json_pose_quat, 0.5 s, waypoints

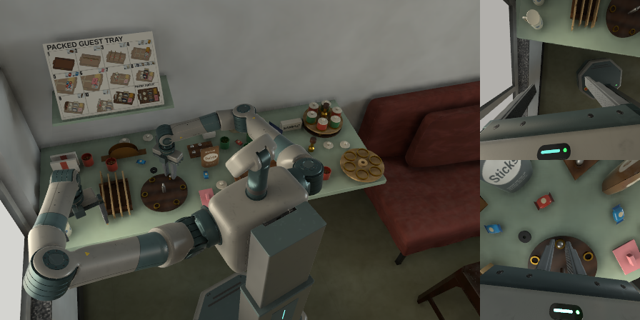R 612 67 33, 1 0 -100, -87 -50 -1, 27. L 345 494 290, 0 0 -100, 0 -100 0, 128. Base. Camera -576 509 1558, 54 -38 -75, -54 -84 4
{"right": {"position": [0.612, 0.067, 0.033], "rotation": [0.002, -0.866, 0.501, -0.002], "gripper": 0.027}, "left": {"position": [0.345, 0.494, 0.290], "rotation": [0.001, 1.000, 0.000, -0.001], "gripper": 0.128}, "base": [0.000, 0.000, 0.000]}

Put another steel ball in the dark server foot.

{"right": {"position": [0.609, 0.064, 0.065]}, "left": {"position": [0.345, 0.495, 0.290], "rotation": [0.001, 1.000, 0.000, 0.000]}}
